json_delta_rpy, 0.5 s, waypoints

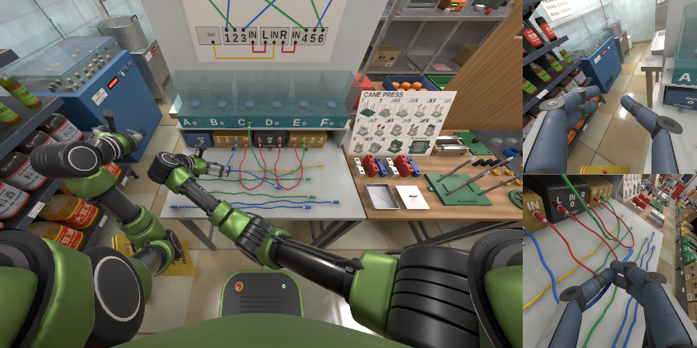R 522 140 941, 23 -82 -53, -76 -50 43, 0, tips 0 -2 146, 12 9 147, -12 10 146. L 530 450 1127, 77 53 -35, 40 -83 -40, 30, tips 0 24 145, 12 -23 147, -12 -23 147. Base. Head 0 55. Camera 106 3 1503, 57 0 -82, 0 -100 0

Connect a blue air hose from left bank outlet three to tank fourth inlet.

{"right": {"position": {"x": -3.9, "y": 36.2, "z": -62.2}, "rotation": {"roll": 6.8, "pitch": 2.3, "yaw": 5.8}, "thumb": {"thumb_x": 0.0, "thumb_y": 11.8, "thumb_z": -5.6}, "index": {"index_x": 0.0, "index_y": -1.4, "index_z": -0.7}, "middle": {"middle_x": 0.0, "middle_y": -20.1, "middle_z": -10.9}}, "left": {"position": {"x": 0.0, "y": -0.1, "z": 0.1}, "thumb": {"thumb_x": 0.0, "thumb_y": -0.3, "thumb_z": -0.1}, "index": {"index_x": 0.0, "index_y": -0.1, "index_z": 0.0}, "middle": {"middle_x": 0.0, "middle_y": -0.1, "middle_z": -0.1}}, "base": {"forward": -0.1, "left": 0.0, "turn_left": 0.0}}
